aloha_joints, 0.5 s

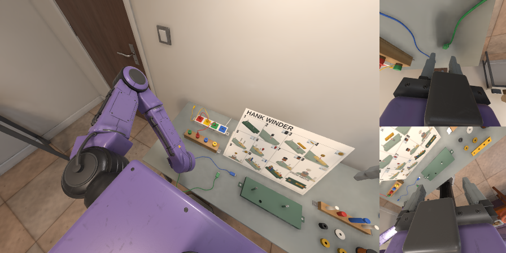R joints 154 77 52 120 65 133 -158, 380 -330 384, 0 0 -100, -48 -88 0, 94. L joints 99 36 37 140 -96 -103 26, 286 239 53, 23 44 -87, -88 48 1, 36. Torso joints 786. Base. Camera 111 38 711, 48 30 -82, 53 -85 0
[1.726, 0.637, 0.649, 2.448, -1.682, -1.805, 0.456, 0.39, 2.695, 1.345, 0.905, 2.100, 1.129, 2.325, -2.762, 1.00, 0.786, 0.000, 0.000, 0.000]

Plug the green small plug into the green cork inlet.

[1.644, 0.678, 0.603, 2.420, -1.883, -1.730, 0.360, 0.39, 2.692, 1.348, 0.904, 2.105, 1.127, 2.320, -2.758, 1.00, 0.788, 0.000, 0.000, 0.000]
